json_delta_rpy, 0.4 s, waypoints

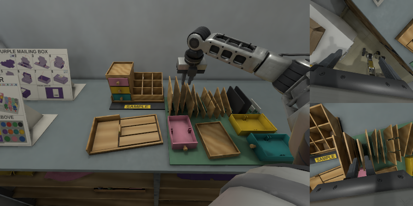R 491 -426 1029, 23 -13 -97, -50 -87 0, 20. L 401 339 1158, 0 0 -100, 0 -100 0, 110. Base. Head -30 41. Camera 113 -42 1348, 65 -37 -66, -49 -87 0

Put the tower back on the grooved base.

{"right": {"position": {"x": 7.1, "y": -3.6, "z": -33.9}}, "left": {"position": {"x": 0.1, "y": 0.0, "z": 0.0}}}
